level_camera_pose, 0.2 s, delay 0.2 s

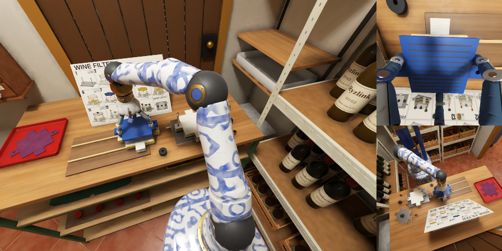R -237 505 467, -2 100 3, -98 -3 19, 123, tips 0 -79 146, 65 40 147, -47 27 147. Base. Camera 593, 0 74 67, 100 0 0
R441626367498600503402497519123t500500500i500500500m500500500 B500500500

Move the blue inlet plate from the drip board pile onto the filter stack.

R453609369498600503402498520108t500519504i478482504m519489498
